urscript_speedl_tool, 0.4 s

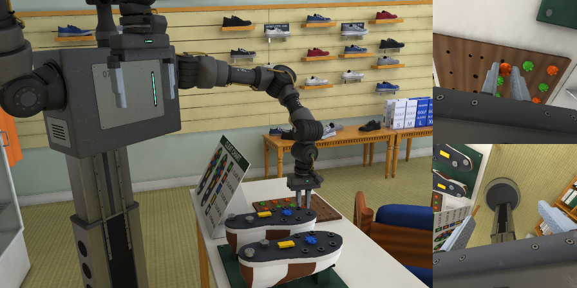R -145 86 661, 0 100 0, -65 0 -76, 110. L 294 575 1105, 0 100 0, -99 0 -15, 21. Base. Camera 1442, -1 28 96, 100 5 0

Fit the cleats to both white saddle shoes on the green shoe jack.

speedl(in_tool([0.000, 0.000, 0.000, 0.00, 0.00, 0.00]), a=5) # right
rq_move(0) # right
speedl(in_tool([0.106, 0.094, -0.178, 0.00, -0.01, 0.44]), a=5) # left
rq_move(255) # left
set_base([0.000, 0.000, 0.000])
